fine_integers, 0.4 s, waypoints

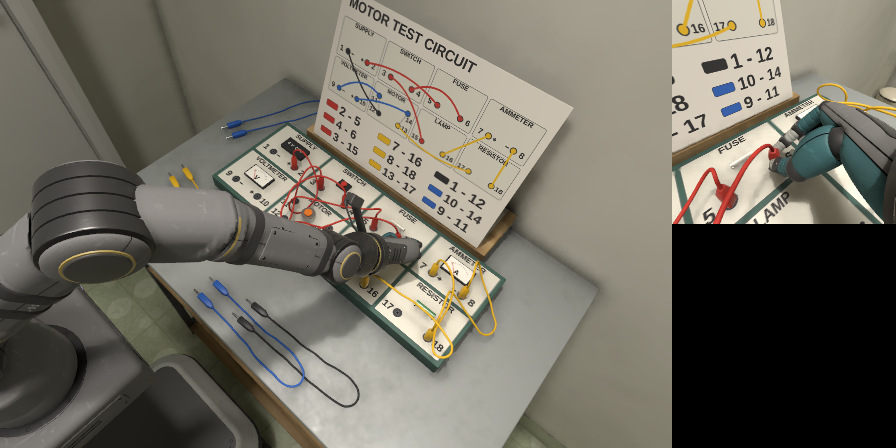R 612 -231 72, 57 37 -74, 49 -87 -6, 1, tips 8 29 104, 14 47 105, 6 38 53. Base. Camera 217 -392 744, 42 33 -84, 67 -74 4
61193,-23081,7242,-26414,-6668,-10024,95,824,2897,10390,1396,4677,10517,573,3826,5265,0,0,0

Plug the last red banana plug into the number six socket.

61571,-23702,6571,-25484,-5487,-8661,0,1538,4639,9757,1656,3041,9792,570,3776,5330,-8,80,-2
